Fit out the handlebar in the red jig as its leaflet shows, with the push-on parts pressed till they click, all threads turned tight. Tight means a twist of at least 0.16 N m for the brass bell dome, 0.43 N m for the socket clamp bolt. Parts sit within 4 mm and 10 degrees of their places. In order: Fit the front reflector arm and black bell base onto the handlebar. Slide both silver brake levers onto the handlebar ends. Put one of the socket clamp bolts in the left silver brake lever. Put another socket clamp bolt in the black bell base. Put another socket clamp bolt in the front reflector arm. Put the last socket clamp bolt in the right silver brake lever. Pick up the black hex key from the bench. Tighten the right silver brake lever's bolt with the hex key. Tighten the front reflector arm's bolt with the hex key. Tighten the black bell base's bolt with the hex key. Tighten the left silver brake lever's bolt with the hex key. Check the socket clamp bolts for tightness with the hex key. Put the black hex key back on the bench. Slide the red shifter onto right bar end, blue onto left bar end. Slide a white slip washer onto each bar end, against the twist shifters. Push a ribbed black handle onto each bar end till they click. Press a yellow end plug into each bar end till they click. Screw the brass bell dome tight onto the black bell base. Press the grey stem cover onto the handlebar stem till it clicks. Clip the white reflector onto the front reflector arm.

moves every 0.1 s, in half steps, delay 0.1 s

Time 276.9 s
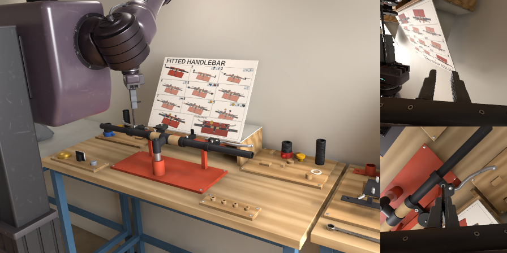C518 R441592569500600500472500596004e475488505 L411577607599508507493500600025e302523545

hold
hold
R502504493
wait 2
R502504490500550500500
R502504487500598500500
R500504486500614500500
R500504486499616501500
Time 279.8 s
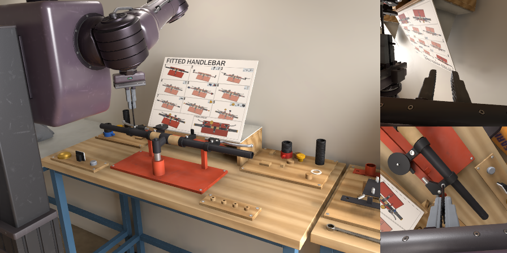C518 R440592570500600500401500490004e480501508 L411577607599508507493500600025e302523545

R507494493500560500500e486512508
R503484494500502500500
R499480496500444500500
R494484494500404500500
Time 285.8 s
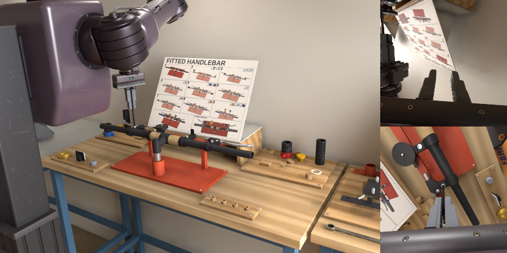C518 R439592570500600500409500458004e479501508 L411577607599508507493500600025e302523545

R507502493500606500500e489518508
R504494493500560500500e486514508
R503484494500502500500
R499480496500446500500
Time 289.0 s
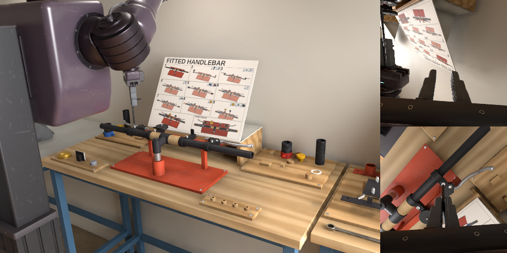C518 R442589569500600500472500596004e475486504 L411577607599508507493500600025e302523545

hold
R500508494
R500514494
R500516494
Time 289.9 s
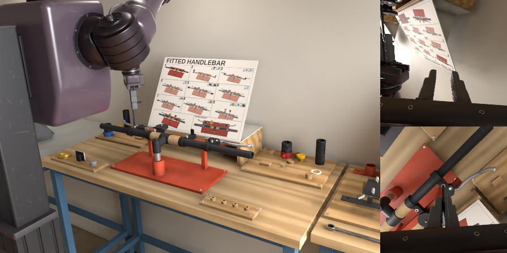C518 R442592569500600500472500596004e475487505 L411577607599508507493500600025e302523545

R502504493500508500500
R502504490500548500500
R500504489499592499500
R499504487499614501500
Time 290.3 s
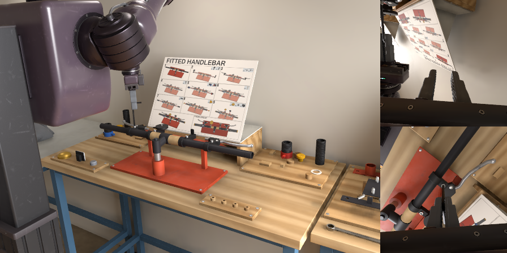C518 R442592568500600501496499600004e476489505 L411577607599508507493500600025e302523545

R499504487499618501500
R497504486500616500500
R496504487500616500500
R494504489500616500500e497542514
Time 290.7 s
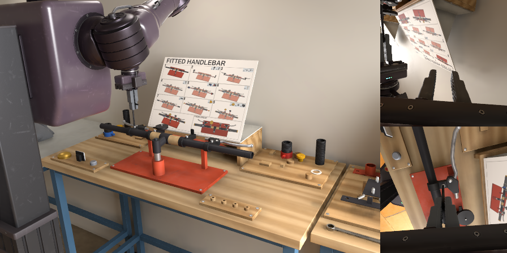C518 R441592567500600500582500557004e482498507 L412577607599508507493500600025e302523545

R493504490499616501500e486528514
R493504493499616501500e480514511
R493504493500616500500e477510511
R493504496500616500500e477518514
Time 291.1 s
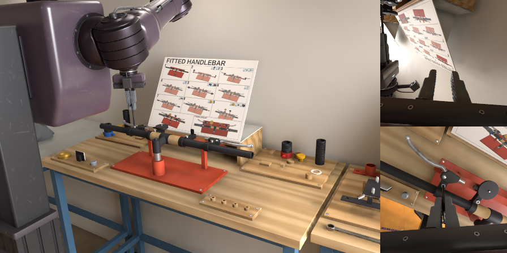C518 R439592567500600500596500473004e482499507 L411577607599508507493500600025e302523545

R494504497500616500500e479518512
R496504499500616500500e477514511
R496504499500616500500e476514512
R497504500500616500500e479518512
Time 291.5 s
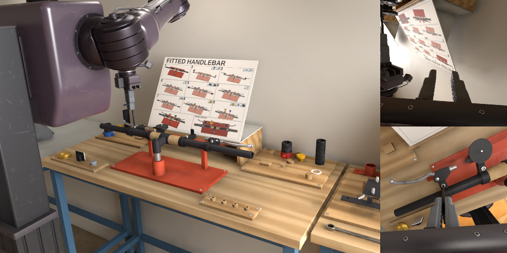C518 R438592568500600500540500408004e480500508 L411577607599508507493500600025e302523545

R500504500500616500500e477514511
R503504500500618500500e479512510
R503504500500616500500e481516510
R504504499500616500500e481514510
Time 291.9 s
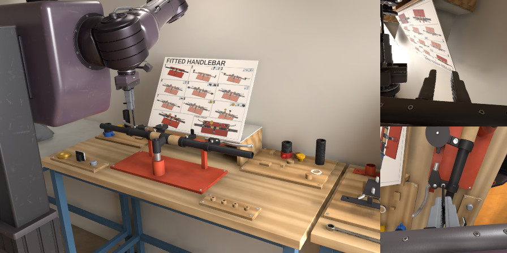C518 R438592569500600500455500411004e480501508 L411577607599508507493500600025e302523545

R506504497500616500500e481514510
R507504496500616500500e481512510
R507504496499616499500e481516510
R507504493499618499500e489530511
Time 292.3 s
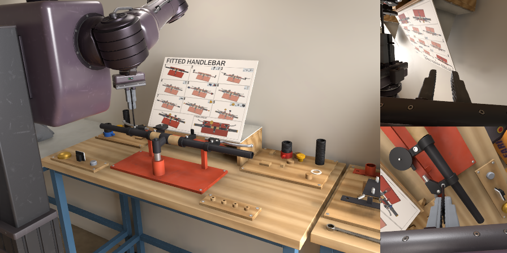C518 R439592570500600500402500478004e480501508 L411577607599508507493500600025e302523545

R507502493500608500500e490524510
R506494494499560501500e486506505
R503484494500502500500e477494505
R497480494501446499500e473484504
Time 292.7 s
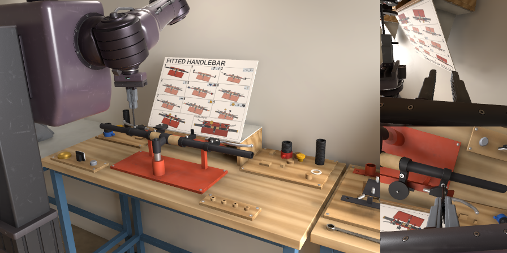C518 R441590571500600500403500523004e480500508 L412577607599508507493500600025e302523545

R493484493500408500500e467480504
R494492491500394500500
R494500491500392500500
R496504490500392500500
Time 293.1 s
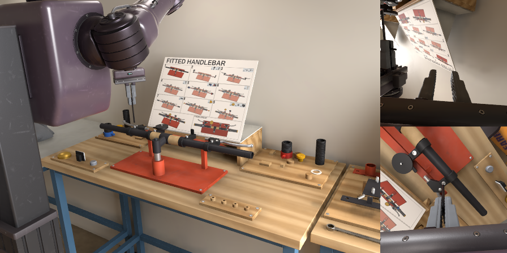C518 R439588570500600500413500450004e477493507 L411577607599508507493500600025e302523545

R497504489500390500500
R497502489500390500500
R499502487500392500500
R499502487500392500500
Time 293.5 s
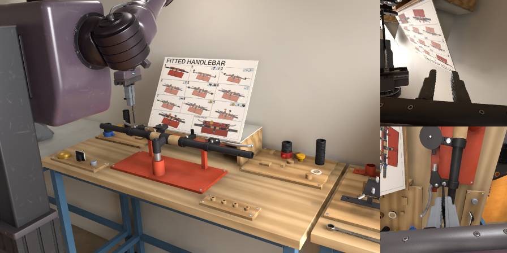C518 R438588569500600500469500405004e475489505 L412577607599508507493500600025e302523545

R500502486500390500500e484508507
R502502487500390500500e494520511
R504504487500390500500e493516510
R506504489500392500500e493514510
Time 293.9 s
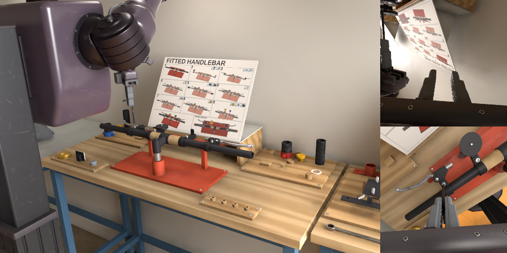C518 R439589568500600500559500419004e474486504 L411577607599508507493500600025e302523545

R504502490500392500500e493516510
R504502490500390500500e494518511
R506502492500390500500e493516510
R507502493500392500500e494520511
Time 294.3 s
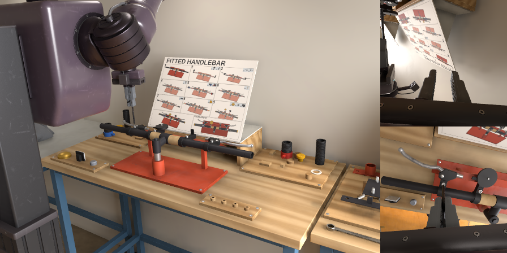C518 R440589567500600500599500490004e475485503 L411577607599508507493500600025e302523545

R509504494500392500500e491518511
R507504496500390500500e490518513
R504502496500398500500e491522514
R501502496500436500500
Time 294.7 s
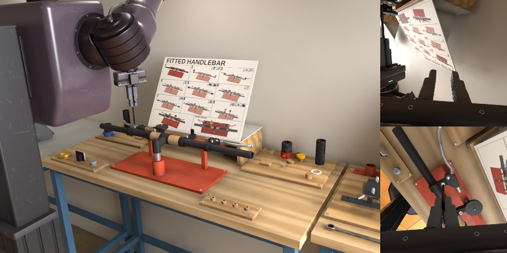C518 R441589567500600500581500558004e475485503 L412577607599508507493500600025e302523545

hold
hold
hold
R502508493500500500500
R502514493
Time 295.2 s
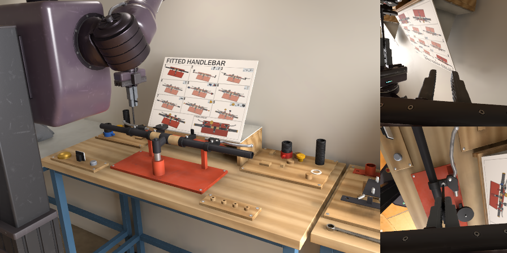C518 R441589567500600500569500572004e475485503 L411577607599508507493500600025e302523545

R500516494
R500516494e494536520
hold
hold
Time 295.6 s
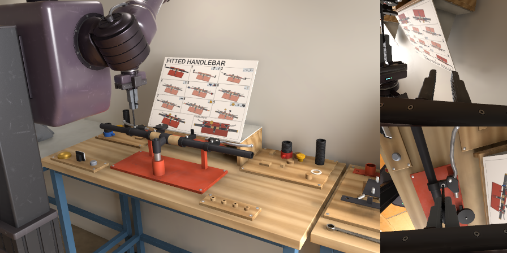C518 R441592567500600500569500572004e476488504 L411577607599508507493500600025e302523545

hold
R499504493500546500500
R496504490500592500500
R494504491499606501500
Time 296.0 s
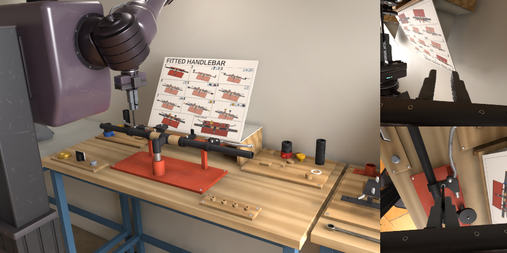C518 R441592567500600500584500554004e478491505 L411577607599508507493500600025e302523545

R493504493499608501500
R493504493500608500500
R494504494500608500500
R494504497500608500500e490538515
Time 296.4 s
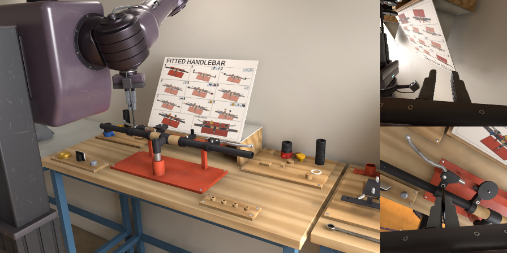C518 R439592567500600500597500476004e481499507 L412577607599508507493500600025e302523545

R494504497500608500500e484524513
R496504499500608500500e481516510
R496504499500608500500e477514511
R497504500500608500500e479512510
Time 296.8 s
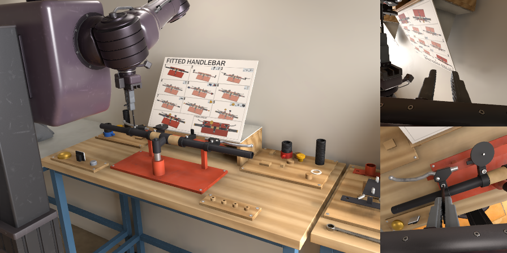C518 R438592567500600500557500418004e481500508 L411577607599508507493500600025e302523545

R500504500500608500500e481514510
R501504499500608500500e483520511
R501504499500608500500e481516510
R504504499500608500500e479512510
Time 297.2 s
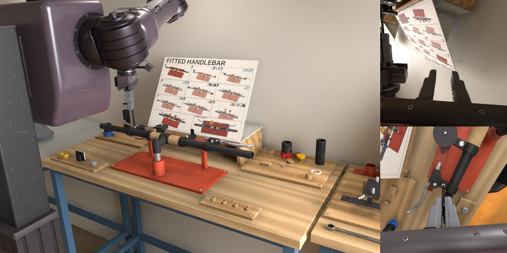C518 R438592569500600500468500405004e479501508 L411577607599508507493500600025e302523545

R504504499500608500500e481516510
R506504497500608500500e484516510
R507504496500608500500e481512510
R506504494500608500500e486516508
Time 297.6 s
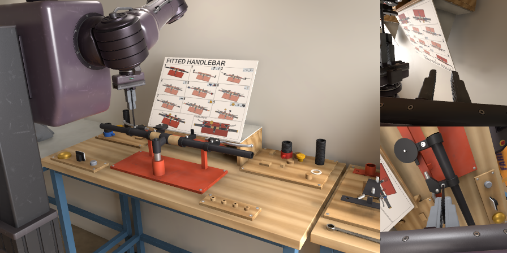C518 R439592570500600500409500458004e479500508 L411577607599508507493500600025e302523545

R507502493500600500500
R504494493500556500500 L500502489500498500500
R503484494500502500500 L502508476500496500500
R499478496500446500500 L503518458500490500500
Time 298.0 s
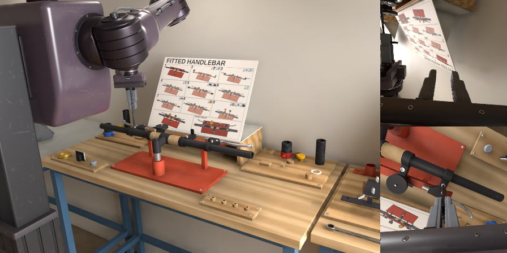C518 R440591570500600500401500511004e481501508 L412578606599508508492500600025e302523544

R494484491500408500500 L505528442500486500500
R493494490500394500500 L511536425500482500500
R493500490500392500500 L514544414501478501500
R496502490500392500500 L519546411501478501500
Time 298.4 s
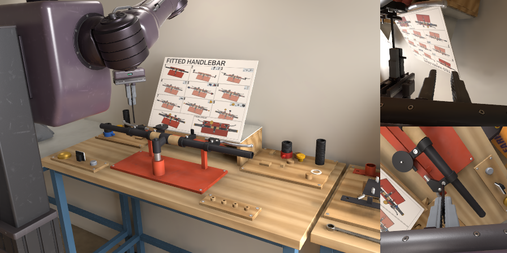C518 R439588570500600500416500446004e478496507 L414584593598508519481500598025e300523542

R497502489500390500500 L528544414500480500500
R499504487500390500500e467480501 L543540427500484500500
R499504487500392500500 L553534440500486500500e559560563
R500502489500392500500 L557526450500488500500
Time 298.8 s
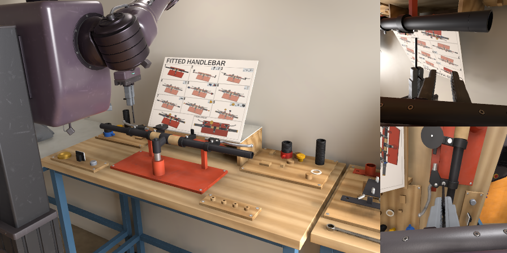C518 R438588569500600500473500404004e475490506 L420592578594509532468500595025e305527549

R502502487500390500500e483502505 L554524455500490500500
R504502487500390500500e493512507 L546518464500492500500
R504504487500392500500e494516508 L536514471500494500500
R504502490500392500500e496518510 L524510479500496500500
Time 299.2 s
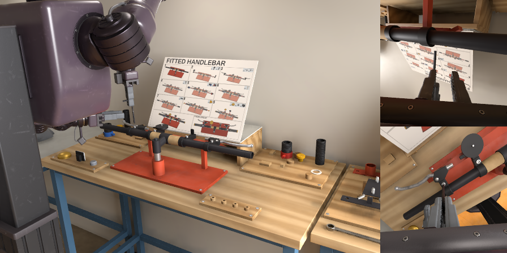C518 R439589568500600500554500416004e473486504 L431597569591509540460500592025e316540557

R504502490500390500500e496516510 L513506485
R506502492500390500500e494514508 L504504490
R507502493500390500500e493516510
R506502494500390500500e496520513
